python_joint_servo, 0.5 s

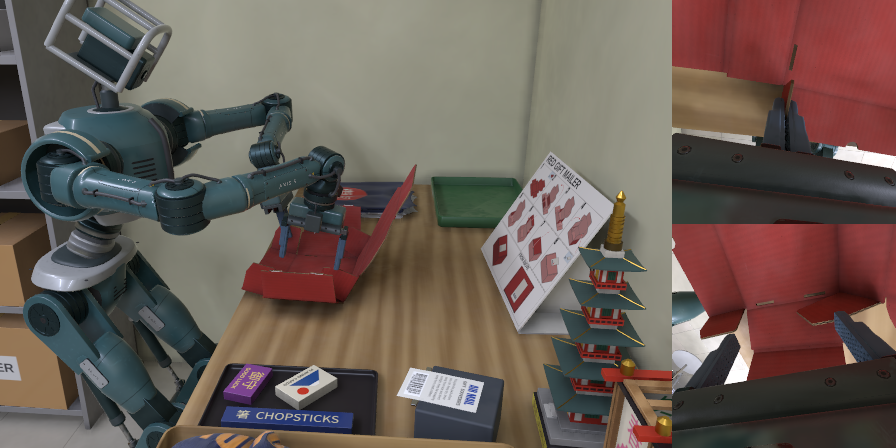R joints 88 22 -82 72 94 -102 -40, 514 -106 106, -18 0 -98, 98 3 -18, 108. L joints 98 42 -104 126 75 -79 88, 395 133 63, 25 2 -97, 3 -100 -1, 2. Torso joints 317. Base. Camera 808 -1247 617, -19 92 -35, 98 20 -1
right.servo_j([1.529, 0.376, -1.438, 1.261, 1.641, -1.780, -0.702])
right.gripper.move(0.108)
left.servo_j([1.708, 0.728, -1.818, 2.200, 1.310, -1.379, 1.533])
left.gripper.move(0.002)
torso.move(0.317)
base.move(0.000, 0.000, 0.000)

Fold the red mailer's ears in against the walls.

right.servo_j([1.526, 0.368, -1.441, 1.244, 1.651, -1.792, -0.709])
left.servo_j([1.678, 0.601, -1.771, 1.698, 1.838, -1.519, 1.098])
left.gripper.move(0.000)
torso.move(0.313)
